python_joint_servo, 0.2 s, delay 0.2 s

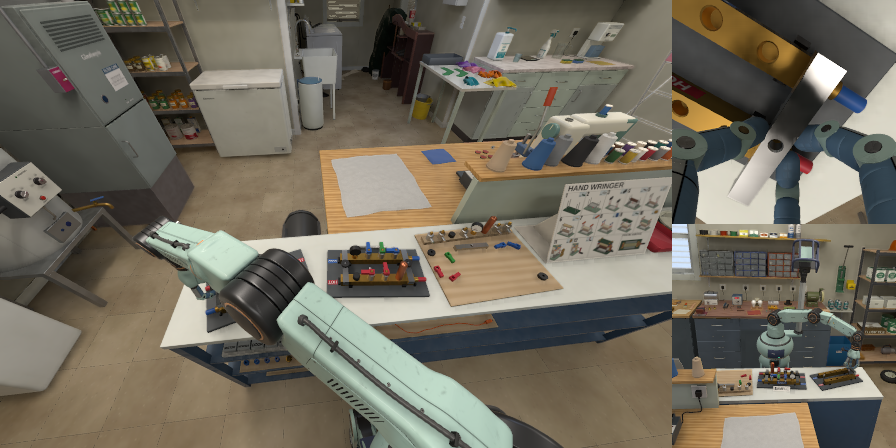R joints -53 64 41 -11 74 -50, 416 531 80, 3 -9 -100, -28 96 -10, 18, tips 0 -21 146, 11 10 144, -11 10 144. Torso joints 284. Base. Head -6 47. Camera 51 202 715, 68 -7 -73, -11 -99 0
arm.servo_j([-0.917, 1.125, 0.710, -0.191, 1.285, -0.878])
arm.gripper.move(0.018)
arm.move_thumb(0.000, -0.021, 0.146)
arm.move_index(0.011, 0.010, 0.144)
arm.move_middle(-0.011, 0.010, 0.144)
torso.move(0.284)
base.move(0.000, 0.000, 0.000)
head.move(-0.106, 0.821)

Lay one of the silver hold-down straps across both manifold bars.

arm.servo_j([-0.915, 1.142, 0.721, -0.194, 1.257, -0.873])
arm.gripper.move(0.003)
arm.move_thumb(0.000, -0.010, 0.142)
arm.move_index(0.007, 0.004, 0.141)
arm.move_middle(-0.008, 0.004, 0.141)
head.move(-0.108, 0.821)
